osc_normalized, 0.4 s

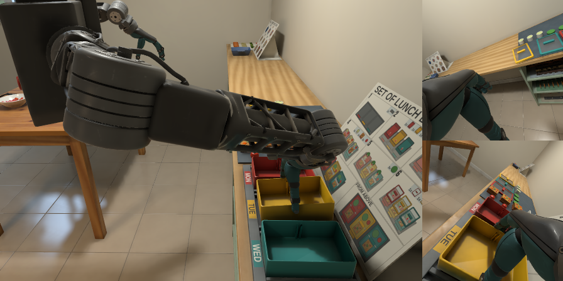R 399 -494 71, 0 1 -100, 53 85 1, 96, tips 14 -17 121, 21 108 123, 4 105 126, -13 105 122. L 380 382 237, 0 0 -100, -100 0 0, 96, tips 15 12 123, 21 -106 124, 4 -106 125, -13 -107 122. Base. Camera -38 -912 495, 43 78 -44, 87 -49 -3

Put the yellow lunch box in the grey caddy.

[0.002, 0.004, -0.011, 0.055, 0.052, 0.014, -0.96, 0.000, 0.000, 0.000, 0.000, 0.000, 0.000, 0.004, 0.007, -0.004, 0.000, 0.000, 0.000, 0.000, 0.000, 0.000, 0.000, 0.000, 0.000, -1.00, 0.000, 0.000, 0.000, 0.000, 0.000, 0.000, 0.000, 0.000, 0.000, 0.000, 0.000, 0.000, 0.000, 0.000, 0.000]
